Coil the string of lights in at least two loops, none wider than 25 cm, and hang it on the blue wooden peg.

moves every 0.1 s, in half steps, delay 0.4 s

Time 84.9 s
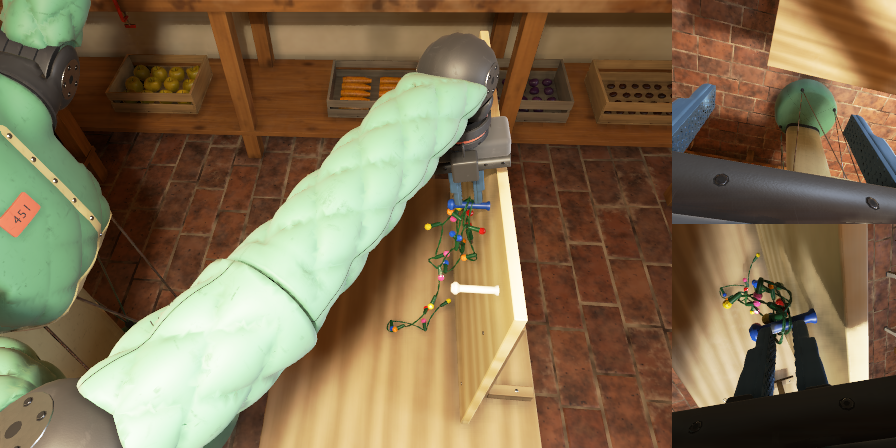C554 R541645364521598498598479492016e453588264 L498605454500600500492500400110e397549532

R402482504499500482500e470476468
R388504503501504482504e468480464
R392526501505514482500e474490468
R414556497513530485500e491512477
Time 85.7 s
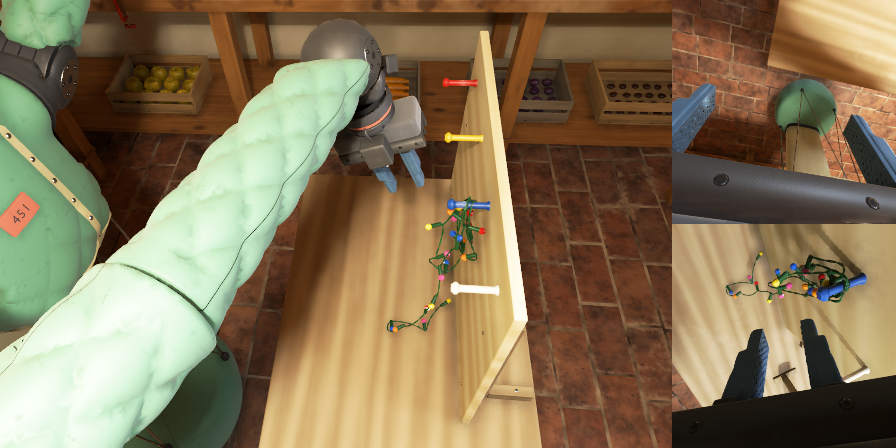C554 R514640365541591497590459486029e440578251 L498605454500600500492500400110e397549532

R471630484540574492500e531588490
R471628484540574492500e531596490
R473626486540572492500e529602490
R483628485536564494500e528610492
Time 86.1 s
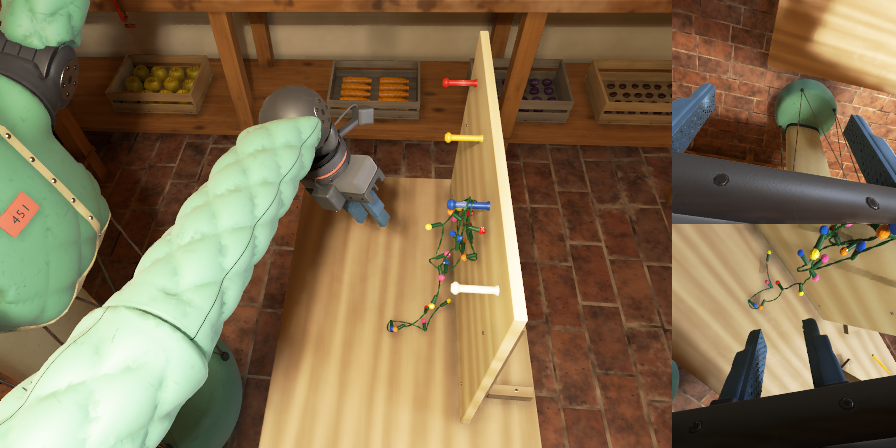C554 R506664363545589496570462440032e444589248 L499606454500600500492500400110e397549531

R501628484530554494500e526610496
R517620483524542497500e520604497
R527616482518530497500e516596501
R529596482512520497500e510582499
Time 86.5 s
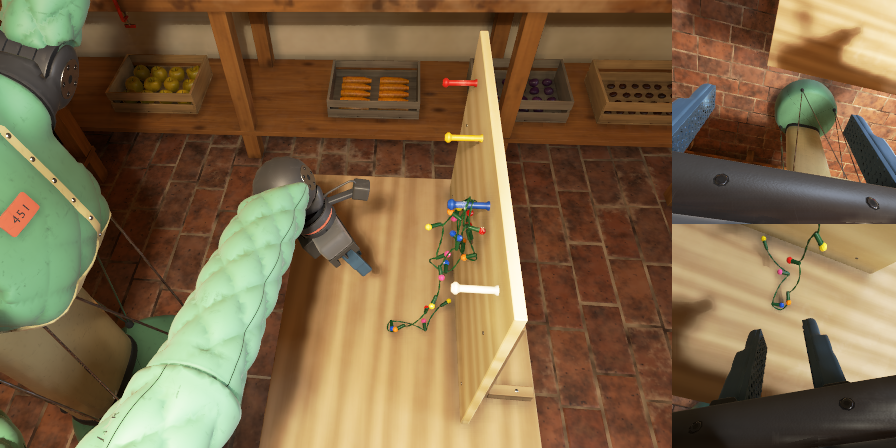C554 R501691361549587497527481406032e449609245 L498605454500600500492500400110e397549532

R523568487508514498500e508558503
R513536491506508500500e506532508
R504512498e504516506
hold
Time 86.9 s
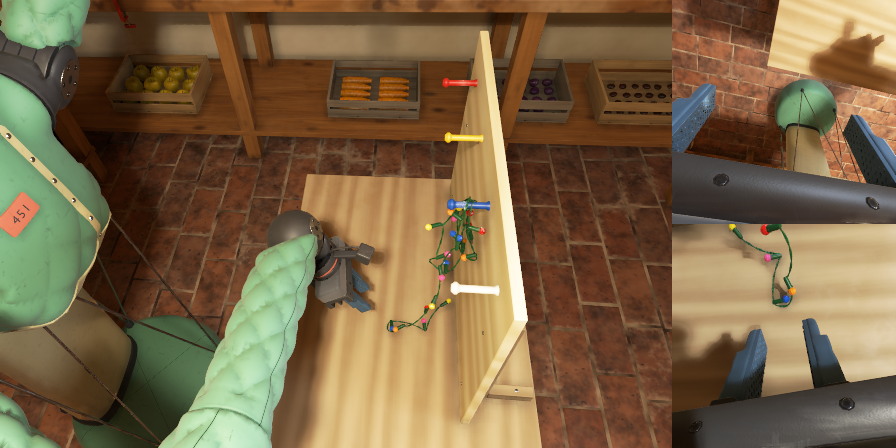C554 R506716358550587496500495400032e452627244 L499605454500600500492500400110e397549532

hold
R500494498
hold
hold
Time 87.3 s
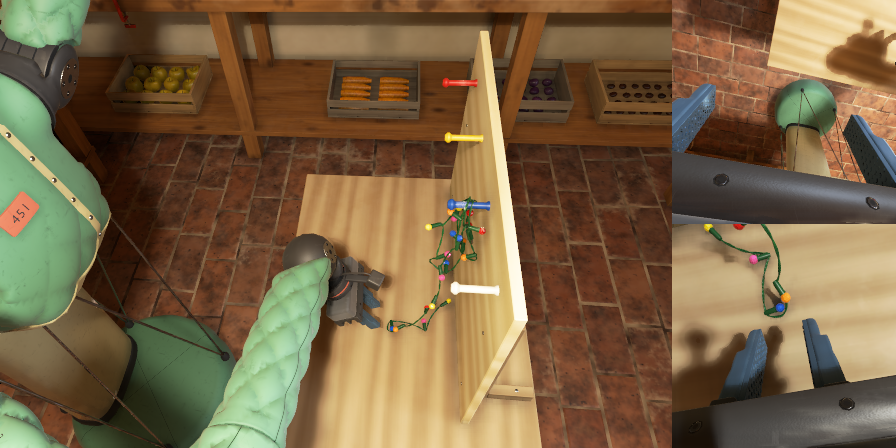C554 R508723356550587497495499400032e452631244 L498605454500600500492500400110e397549532

hold
hold
hold
hold
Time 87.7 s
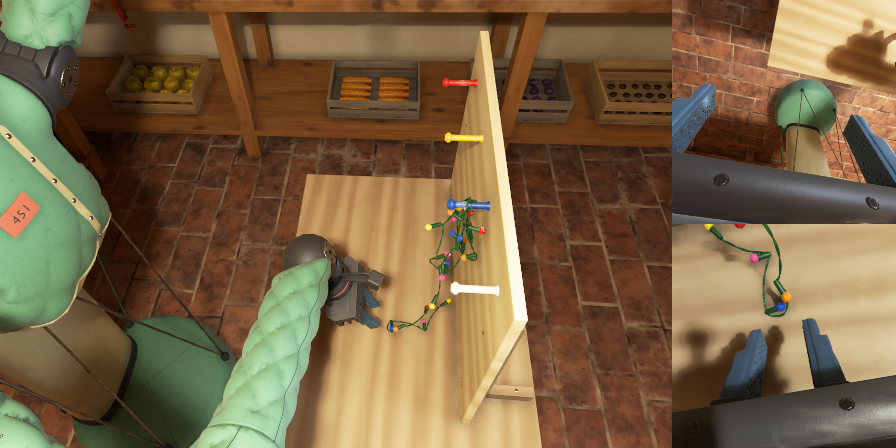C554 R508723356550587497495499400032e452631244 L498605454500600500492500400110e397549532

hold
hold
hold
hold
hold
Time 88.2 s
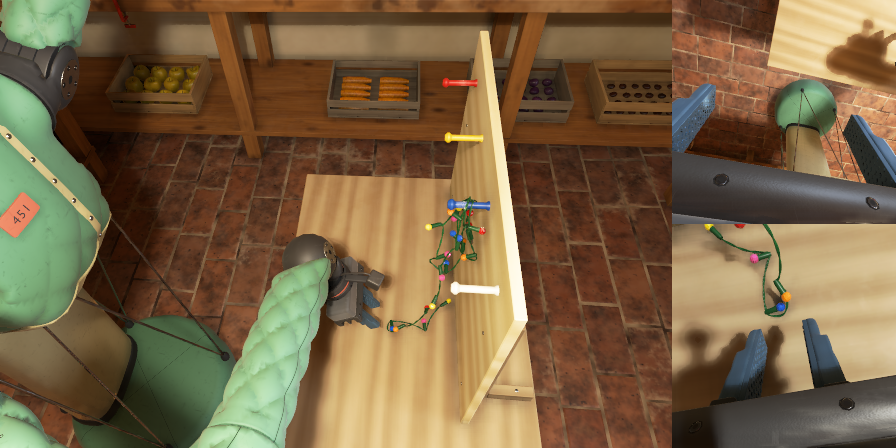C554 R508723356550587497496499400032e452631244 L498605454500600500492500400110e397549532

hold
hold
hold
hold
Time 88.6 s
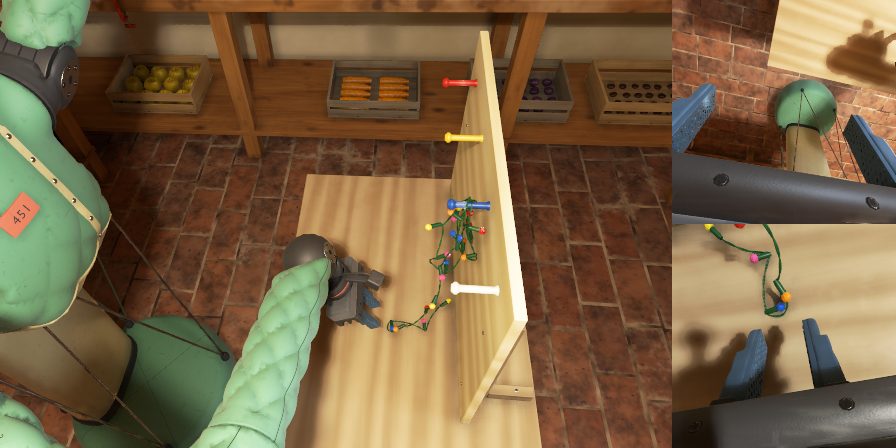C554 R508723356550587497496499400032e452631244 L498605454500600500492500400110e397549532

hold
hold
hold
hold
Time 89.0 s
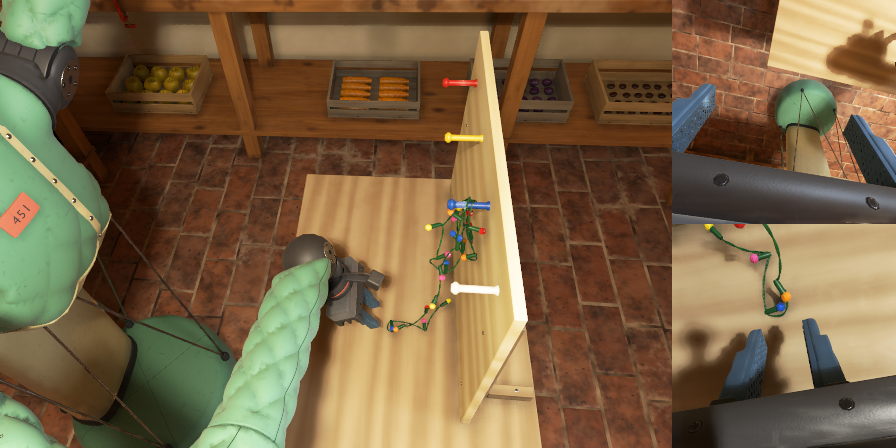C554 R508723356550587497496499400032e452631244 L498605454500600500492500400110e397549532

hold
hold
hold
hold
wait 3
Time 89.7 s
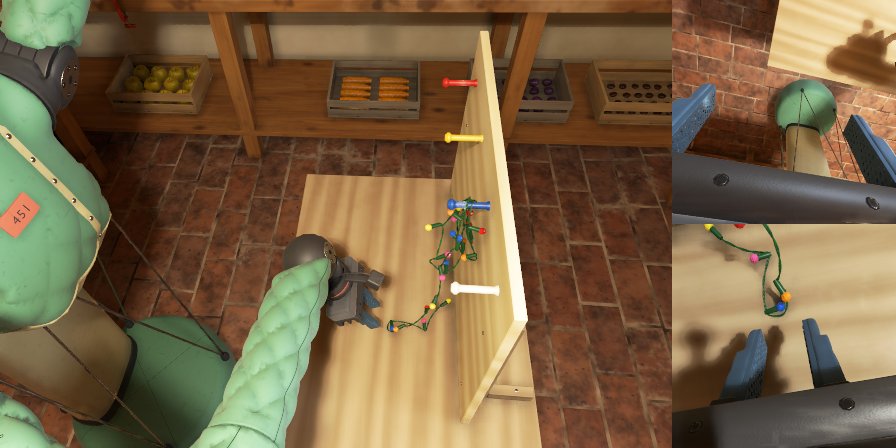C554 R508723356550587497496499400032e452631244 L498605454500600500492500400110e397549532

hold
hold
hold
hold
hold
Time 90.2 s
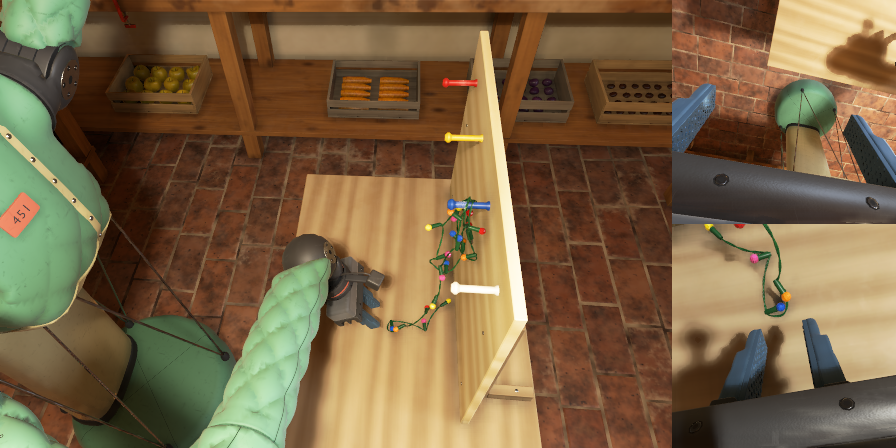C554 R508723356550587497496499400032e452631244 L498605454500600500492500400110e397549532

hold
hold
hold
hold
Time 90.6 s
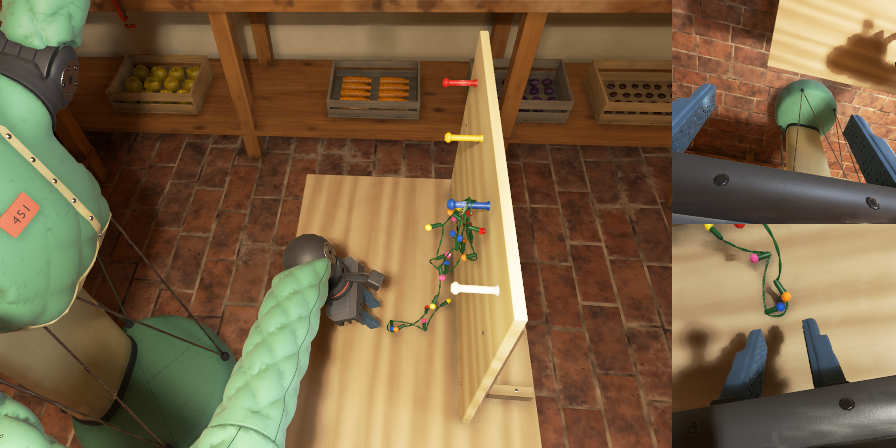C554 R508723356550587497496499400032e452631244 L498605454500600500492500400110e397549532

hold
hold
hold
hold
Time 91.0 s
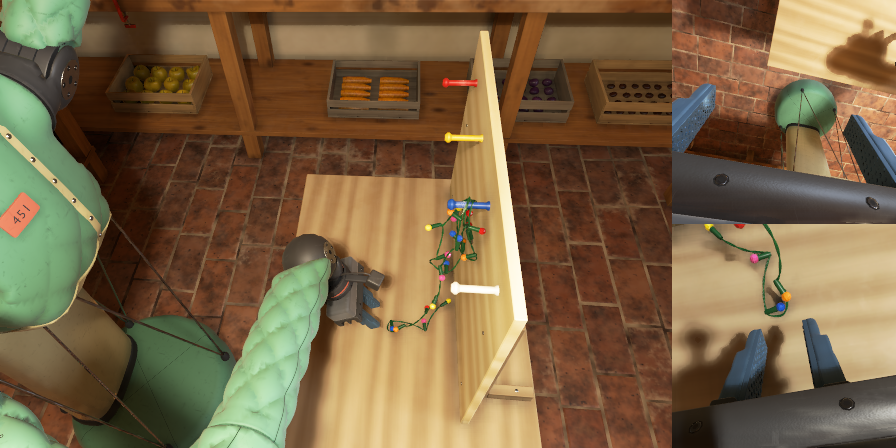C554 R508723356550587497496499400032e452631244 L498605454500600500492500400110e397549532

hold
hold
hold
hold
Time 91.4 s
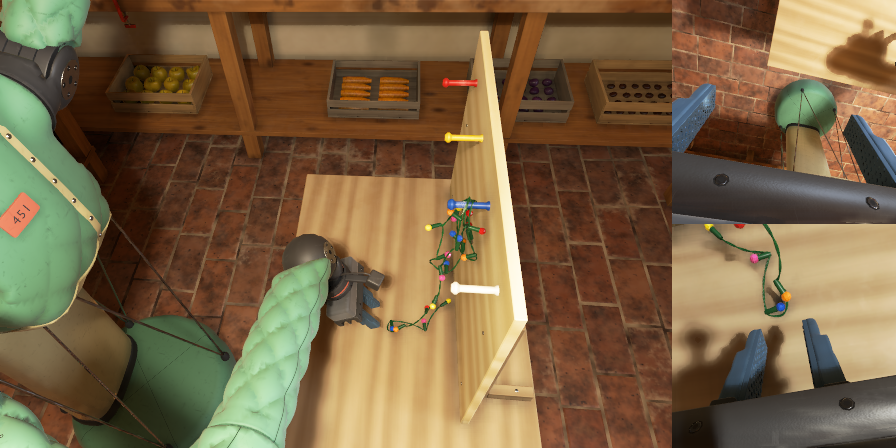C554 R508723356550587497496499400032e452631244 L498605454500600500492500400110e397549532

hold
hold
hold
hold
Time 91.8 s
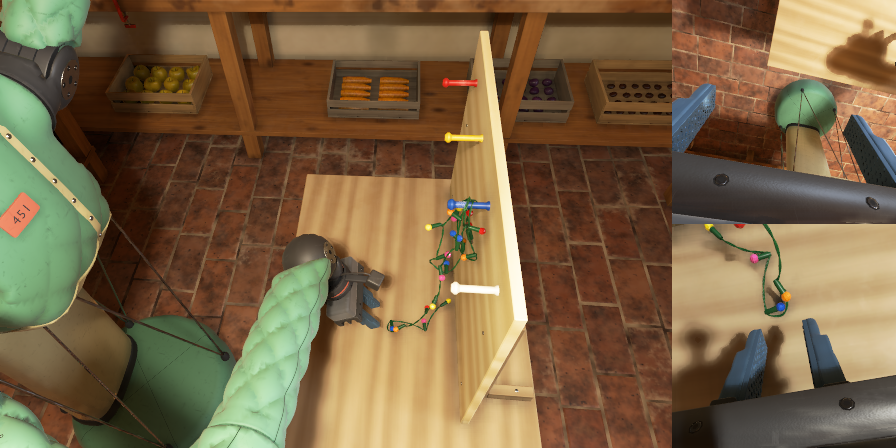C554 R508723356550587497496499400032e452631244 L498605454500600500492500400110e397549532

hold
hold
hold
hold
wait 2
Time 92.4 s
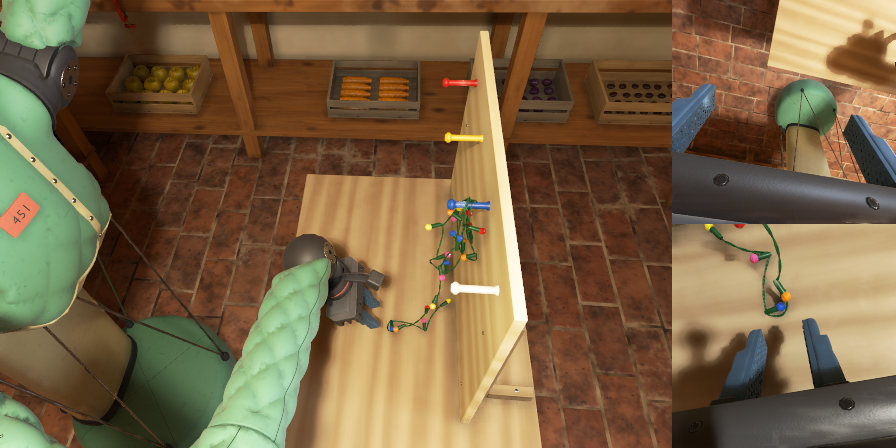C554 R508723356550587497496499400032e452631244 L498605454500600500492500400110e397549532

hold
hold
hold
hold
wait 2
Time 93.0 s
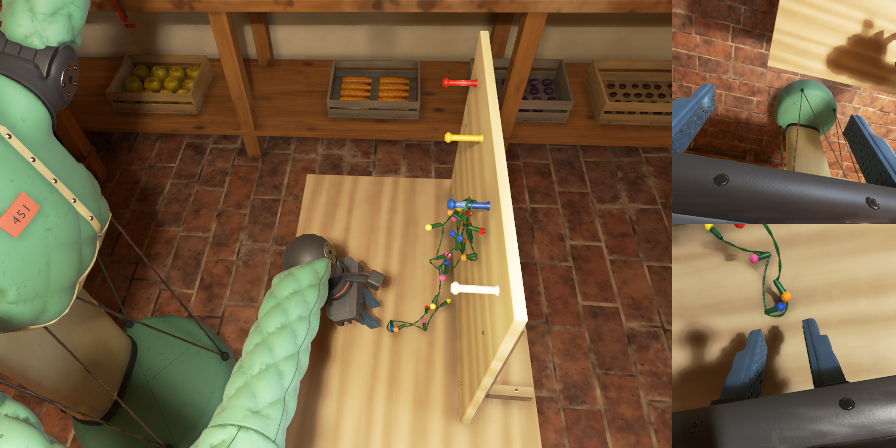C554 R508723356550587497496499400032e452631244 L498605454500600500492500400110e397549532

hold
R508502496500500494500
R520506495499500488500
R536514494499500480500
R552520493498500472500e511532515
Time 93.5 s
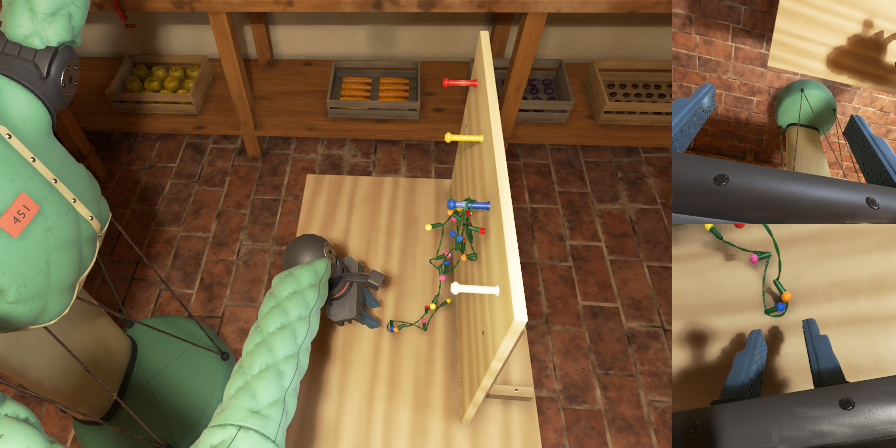C554 R508723356550587497496499400032e452631244 L498605454500600500492500400110e397549532

R558524490498500470500e513536515
R558524490498500468497e511538517 Le515498491
R544516491498500474500
R528510494499500482500
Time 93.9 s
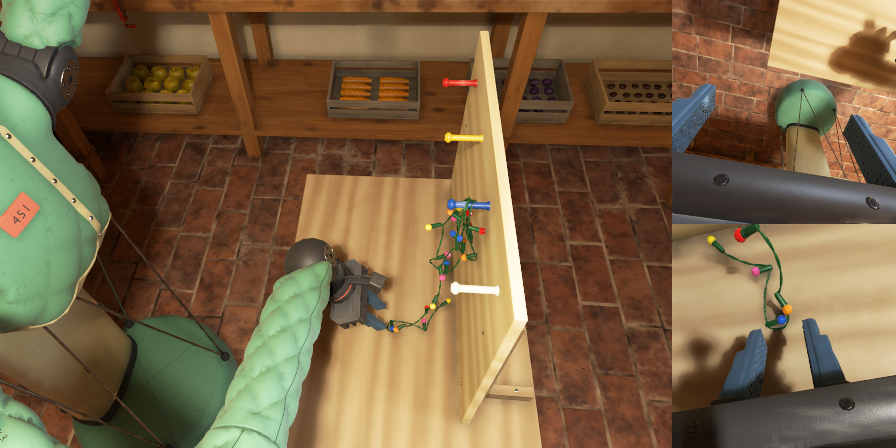C554 R514726356558581496495498400032e453635245 L498605454500600500492500400110e397549532

hold
R502498498
hold
hold
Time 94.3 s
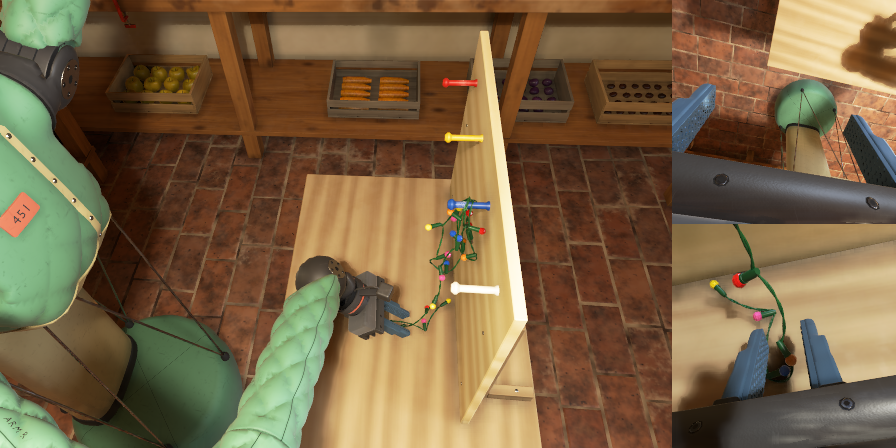C554 R525731354572569495495498400029e454640246 L498606454500600500492500400110e397549532

hold
hold
R498498498500500500471
hold
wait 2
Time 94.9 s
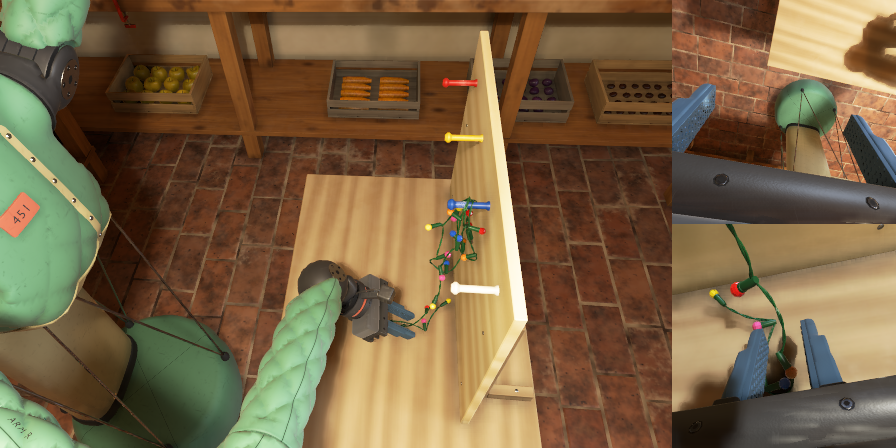C554 R526731354574567495495498400029e454641246 L498605454500600500492500400110e397549532

hold
hold
hold
hold
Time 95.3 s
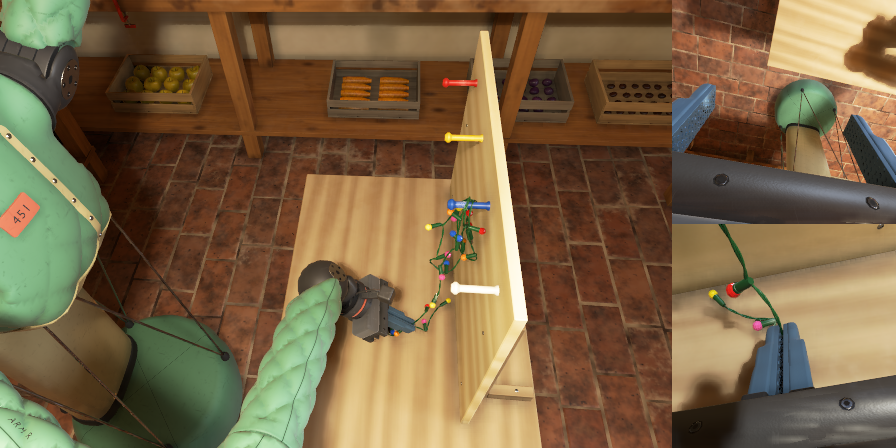C554 R526731354574567495495498400002e454641246 L498605454500600500492500400110e397549532

hold
R496486506496498496500
R495474518491494491500
R492456533485488489500e522476535
R487442543477484489500e527454544
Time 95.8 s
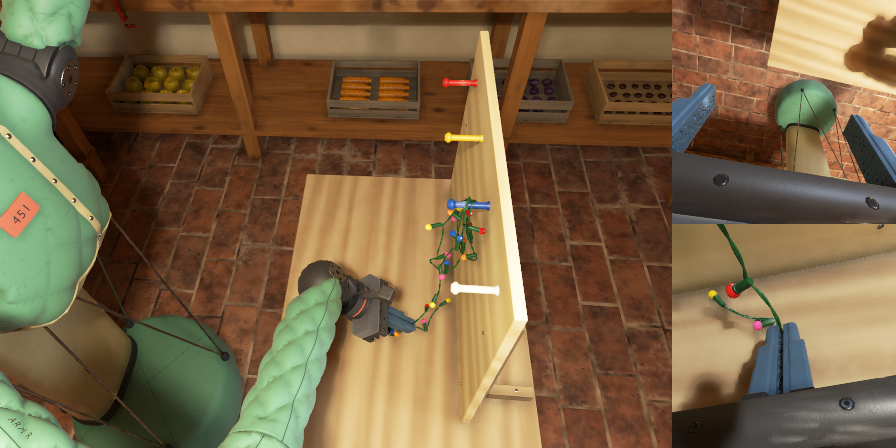C554 R526731354574567495495498400002e454641246 L498605454500600500492500400110e397549532

R479424555469478492500e529436554
R474414560464472496500e528418564
R474404560460470504500e522398563
R471404556461470510500e514390561
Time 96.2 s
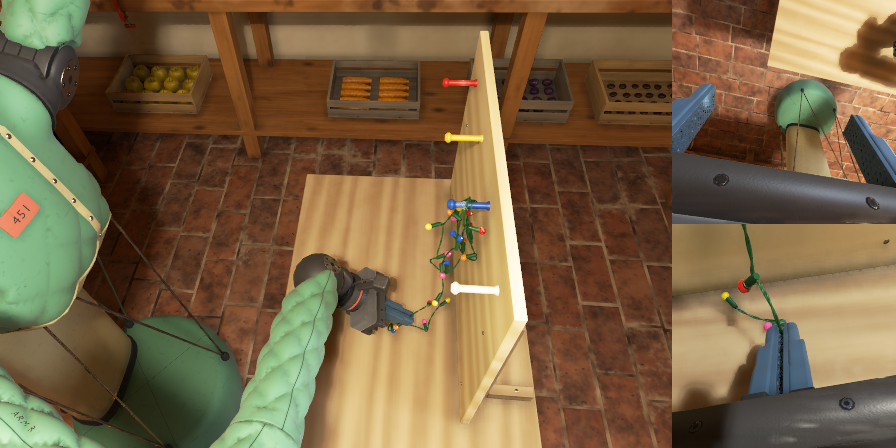C554 R525725359578562494500490400002e457635252 L498605454500600500492500400110e397548532

R471402546461468514500e501388552
R474400534463468516500e488388535
R481394517467470518500e477392521
R486392507471472518500e469398510
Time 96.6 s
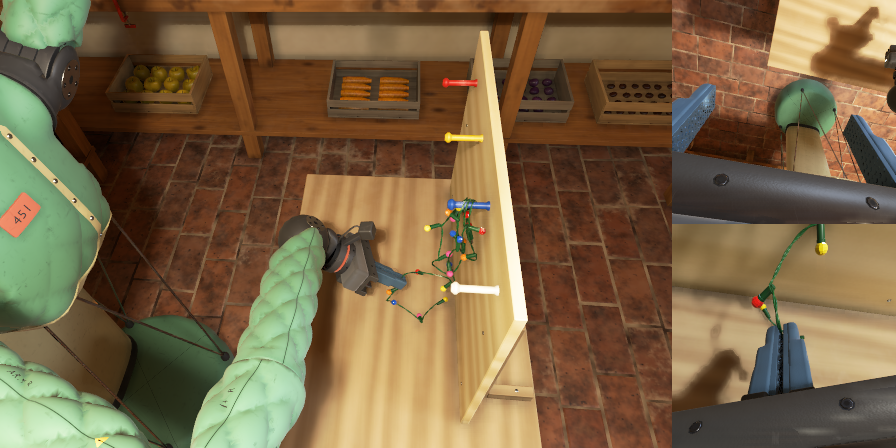C554 R520708371579560494520465408002e461615264 L498605454500600500492500400110e397548531

R490388499471472518500e462404500
R490386495471470518500e458414497
R495388488473468520500e455424489
R501394480473466524500e455436483
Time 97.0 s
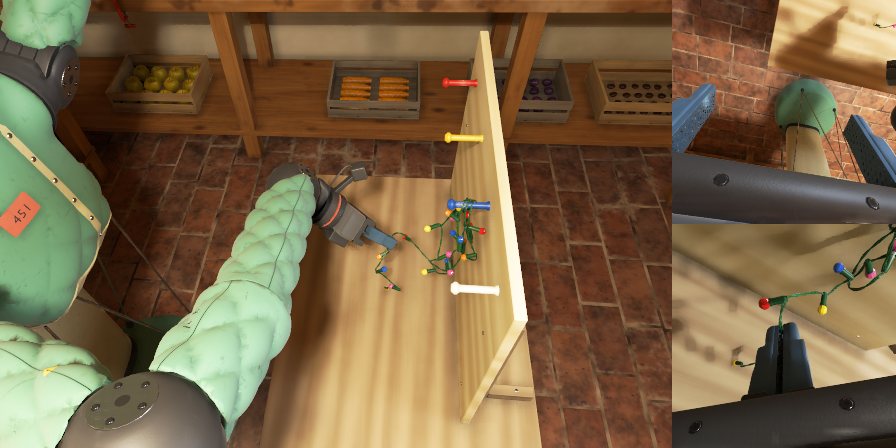C554 R516687377573568494543447427002e456591268 L498605454500600500492500400110e397548531

R510396471472462528500e456448475
R518406463472460530500e466470476
R530422460478460529500e483492477
R538438462484464531500
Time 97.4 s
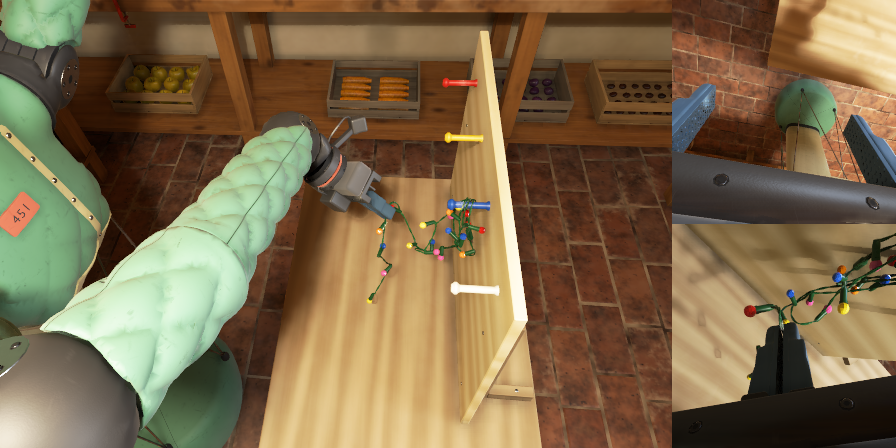C554 R515668377566575495562442447002e449577267 L498605454500600500492500400110e397548531

R542462467490474527500
R541480475493484522500
R531492484497492516500
R519496491499496510500
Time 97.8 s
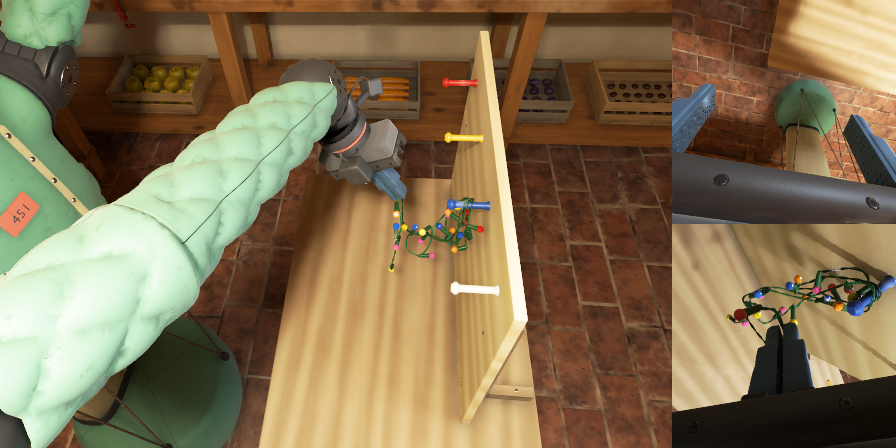C554 R520647369549587497585452481002e440568260 L498605454500600500492500400110e397548531

R508496494
hold
R498496496
hold
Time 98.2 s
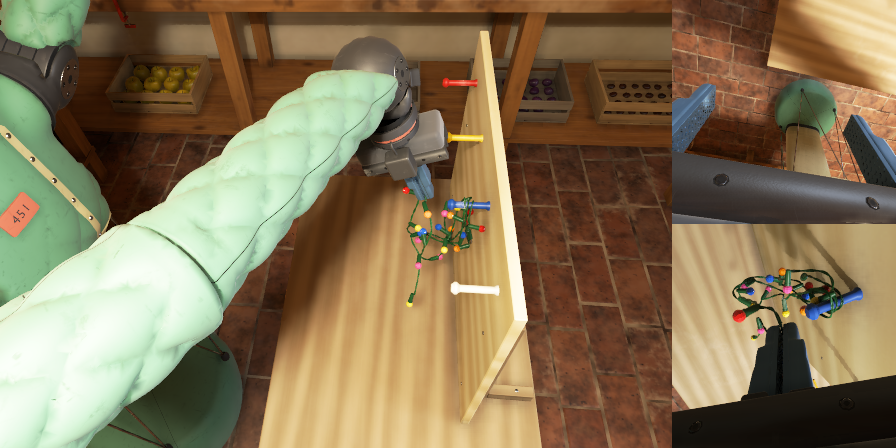C554 R528644365535594498593465492002e442572260 L499606454500600500492500400110e397548532

hold
hold
R498498498
R498498498
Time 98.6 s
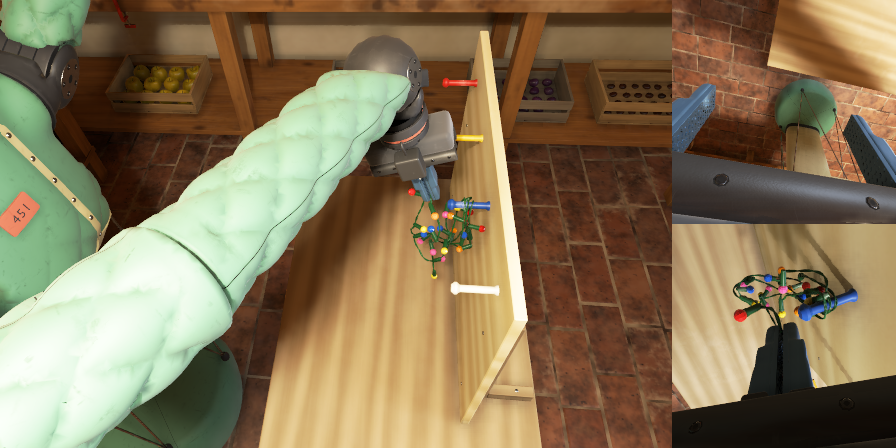C554 R528643365534594498594466492002e442572260 L498605454500600500492500400110e397548532

hold
hold
hold
hold
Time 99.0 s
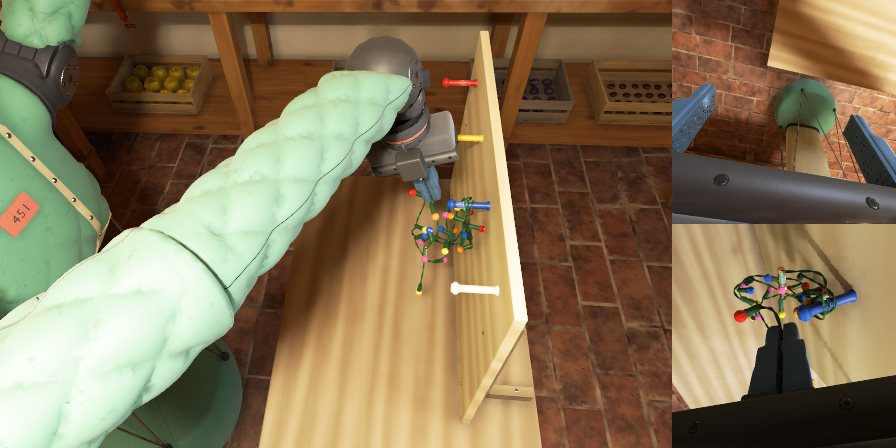C554 R529644365534594498594466492002e442572260 L498605454500600500492500400110e397548532

hold
hold
hold
hold
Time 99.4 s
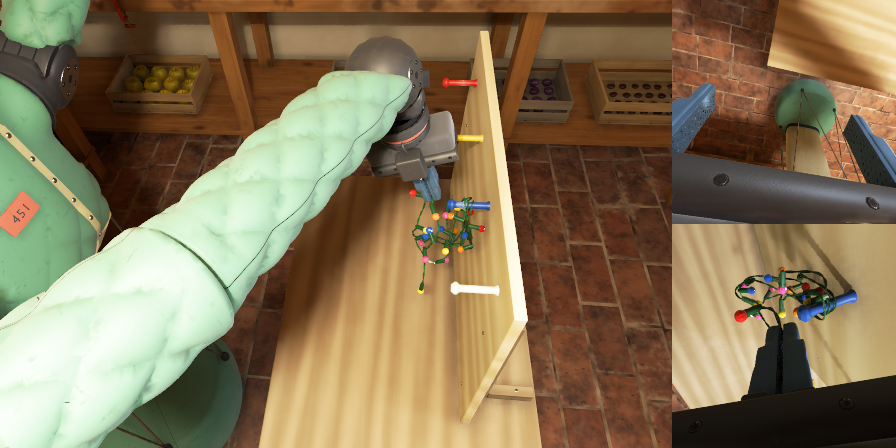C554 R529644365534594498594466492002e442572260 L498605454500600500492500400110e397548532

hold
hold
hold
hold
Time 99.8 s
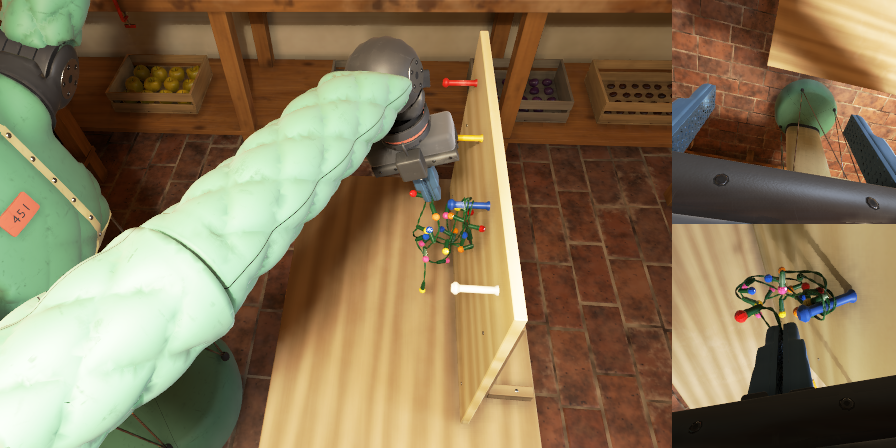C554 R529644365534594498594466492002e442572260 L498605454500600500492500400110e397548532

hold
hold
hold
hold
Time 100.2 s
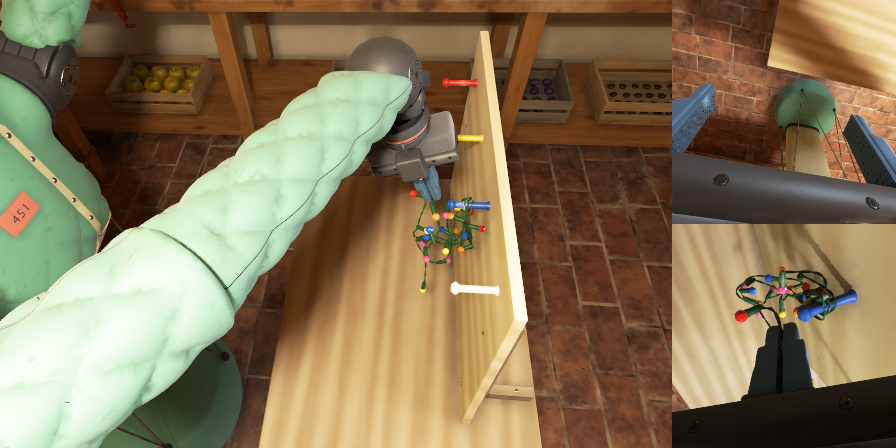C554 R529644365534594498594466492002e442572260 L498605454500600500492500400110e397548532

hold
hold
hold
hold
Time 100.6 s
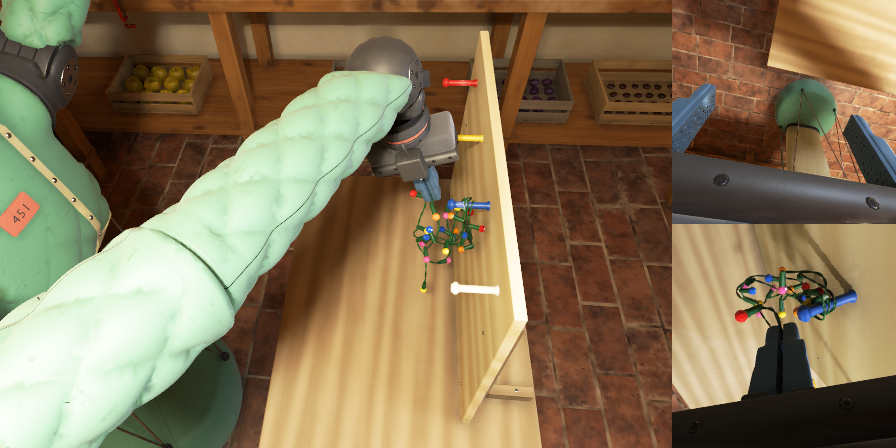C554 R529644365534594498594466492002e442572260 L498605454500600500492500400110e397548532

hold
hold
hold
R504496500
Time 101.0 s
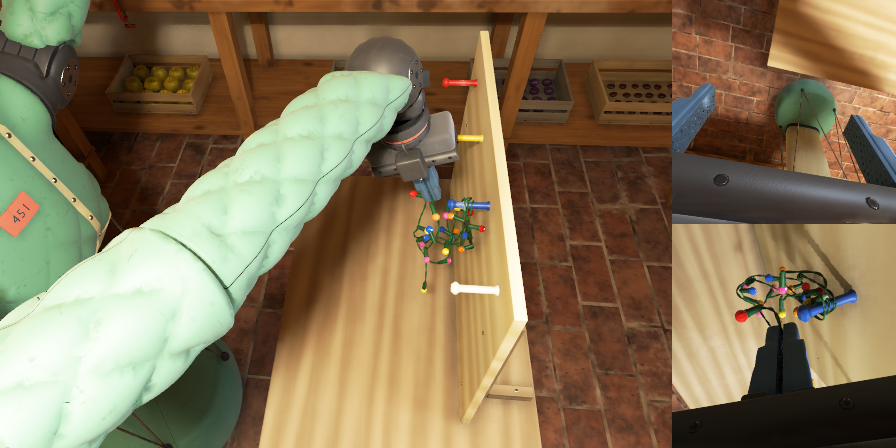C554 R529644365534594498594466492002e442572260 L498605454500600500492500400110e397548532

R510498501500500502500
R520498501500500504500
R528498500500500506500
R534498498500500508500e526518530
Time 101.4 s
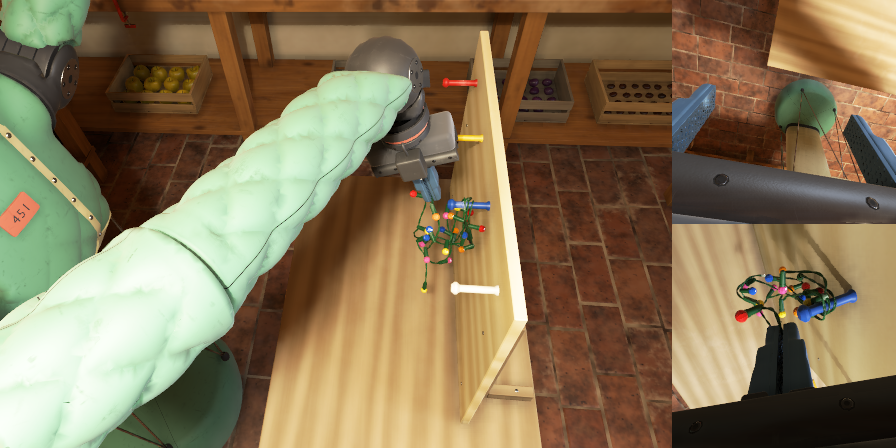C554 R529644365534594498594466492002e443572260 L498605454500600500492500400110e397548532

R534500496501500510500
R530500494501500510500
R524502495501500510500
R514504495501500510500
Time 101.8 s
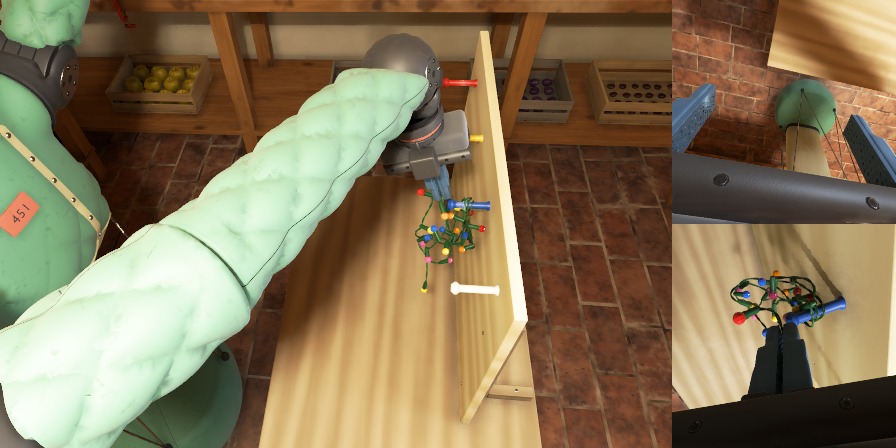C554 R533644365532595498595468492002e445574262 L498605454500600500492500400110e397548531

R506504496500500508500
hold
hold
hold
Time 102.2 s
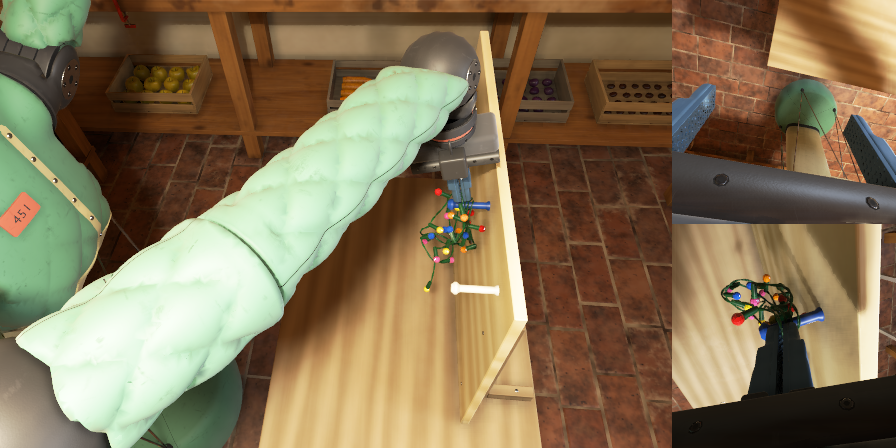C554 R540645365523597498597476492002e449577266 L498605454500600500492500400110e397548531

hold
hold
R496496496
hold
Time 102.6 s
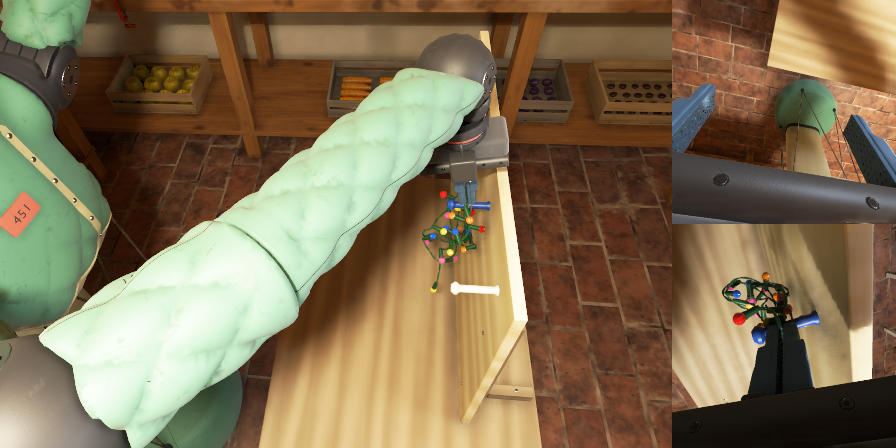C554 R541646364521598498597479492002e449578267 L498605454500600500492500400110e397548532

hold
hold
R498496498500500500514
R498496498500500500506
